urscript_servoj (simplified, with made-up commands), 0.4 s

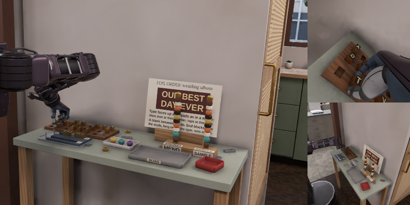R joints 89 -1 -114 88 -130 66 -82, 504 135 26, 0 0 -100, 99 14 0, 14, tips 13 21 105, 13 58 106, 6 37 62, -9 34 55, -19 34 49. Torso joints 634. Base. Camera -541 -975 462, 83 51 -21, 53 -85 5
servoj([1.5565, -0.0210, -1.9841, 1.5358, -2.2768, 1.1541, -1.4310])
rq_move(212)
set_thumb([0.013, 0.021, 0.105])
set_index([0.013, 0.058, 0.106])
set_middle([0.006, 0.037, 0.062])
set_ring([-0.009, 0.034, 0.055])
set_little([-0.019, 0.034, 0.049])
set_torso([0.634])
set_base([0.000, 0.000, 0.0000])

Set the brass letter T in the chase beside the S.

servoj([1.5567, -0.0199, -1.9840, 1.5367, -2.2775, 1.1534, -1.4310])
rq_move(255)
set_thumb([0.014, 0.031, 0.103])
set_index([0.014, 0.047, 0.104])
set_middle([0.005, 0.037, 0.062])
set_little([-0.018, 0.033, 0.050])
set_base([0.000, 0.000, 0.0003])
